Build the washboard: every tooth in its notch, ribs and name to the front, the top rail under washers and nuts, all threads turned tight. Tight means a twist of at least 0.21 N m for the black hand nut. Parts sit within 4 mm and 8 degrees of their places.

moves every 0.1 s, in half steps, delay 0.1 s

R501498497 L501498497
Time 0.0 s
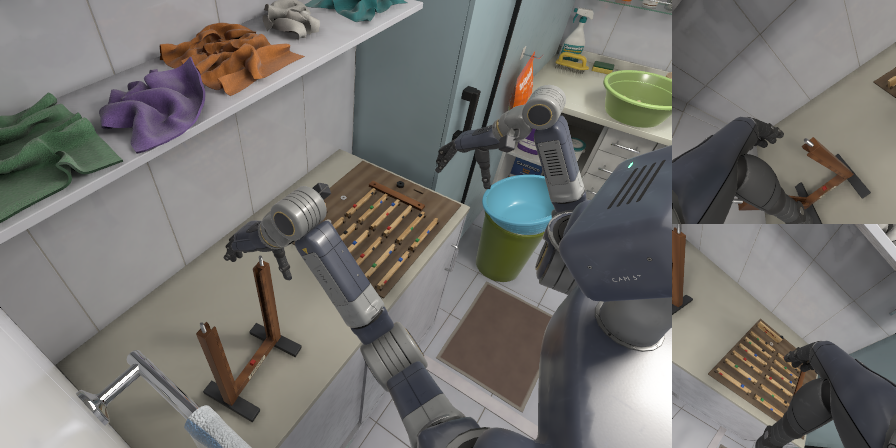C545 R576659452500600500417500556096t515488623i521606624m504606625r487607622l472604602e636672422 L465669394500600500583500444096t515512623i521394624m504394625r487393622l472396602e526673344

hold
R501500497501502502500
R500504500499504503500
R499508504498504505500e507506491
R501512508496506508500e512512485
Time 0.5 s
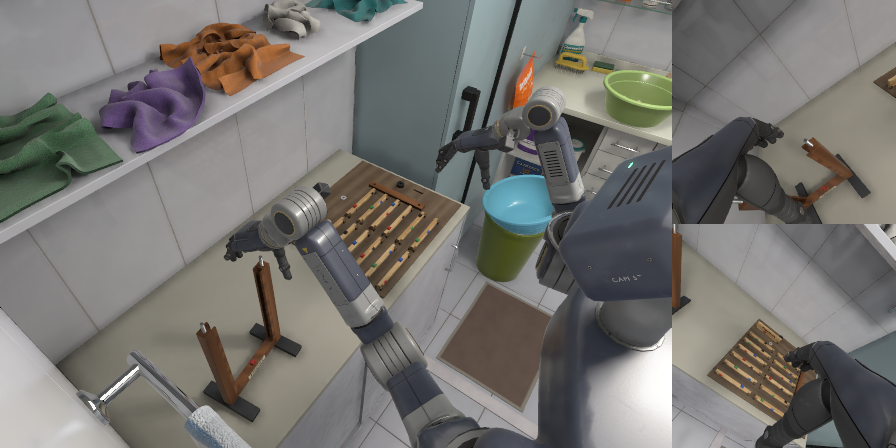C545 R576660452499600499418499558096t515488623i521606624m504606625r487607622l472604602e637673422 L465669394500600500583500444096t515512623i521394624m504394625r487393622l472396602e526673344

R502514510495510510500e511514483
R503518514494512513500e514516480 L501500496
R504522516495514515500e516522473
R504524518494516517500e514522469
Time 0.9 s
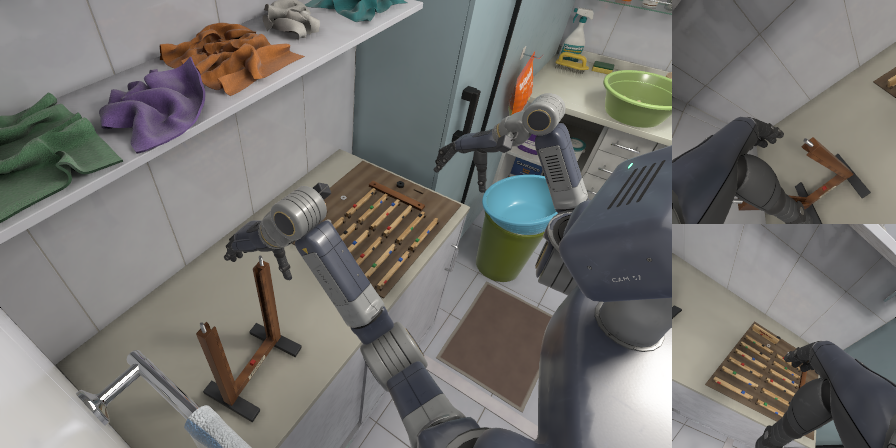C545 R576664456490599495423495564096t515488623i521606624m504606625r487607622l472604602e639675418 L465669394500600500583500444096t515512623i521394624m504394625r487393622l472396602e526673344

R506528521492518520500e515524467
R507532525492520520500e516526462
R508534529491522522500e515528458
R511536530493526526500e514532452
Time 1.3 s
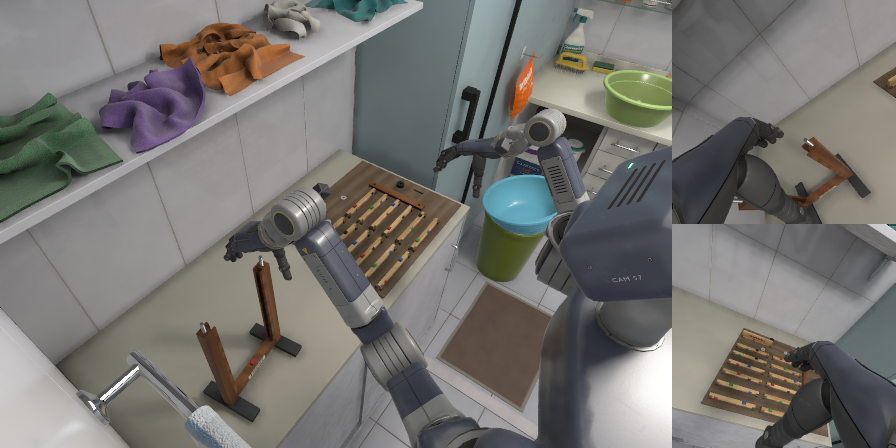C545 R576670461477597492433490573096t515488623i521606624m504606625r487607622l472604602e643681410 L465669394500600500583500444096t515512623i521394624m504394625r487393622l472396602e526673344

R515540531491528529500e512536446
R518542532492530531500e509534443
R521544533493534532500e503536439
R524546536493536534500e498538437
